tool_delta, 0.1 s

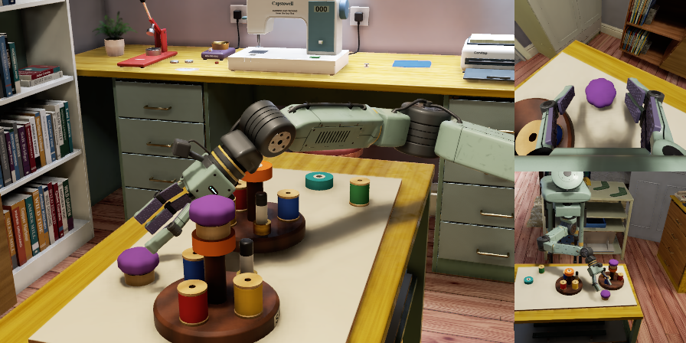R -177 445 991, -76 62 -19, -24 0 97, 84. Base. Camera 537, -1 33 94, 100 2 0

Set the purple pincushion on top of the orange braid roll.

R498500503
